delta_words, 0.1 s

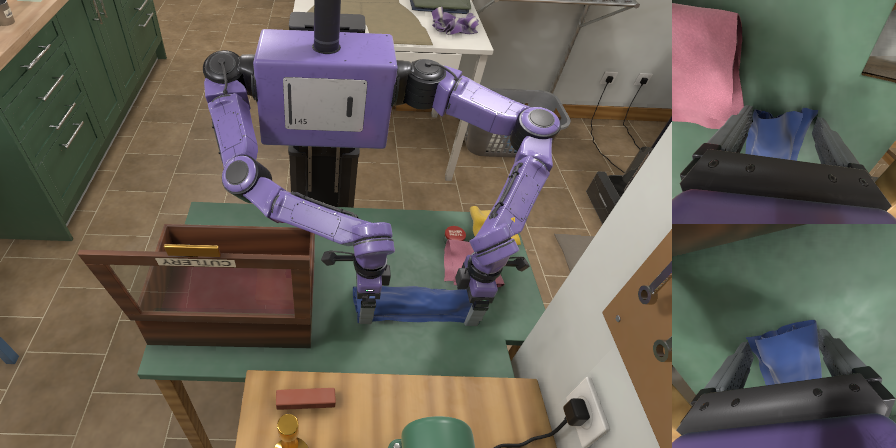R 102 910 606, 1 100 0, 0 0 100, 92. L 340 910 603, 0 100 0, 0 0 -100, 85. Base. Camera 931, 3 73 68, 100 -4 0

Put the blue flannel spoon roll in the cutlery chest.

R left 1 down 5 near 2 tipaway 0 L down 4 tipaway 0 B500500500
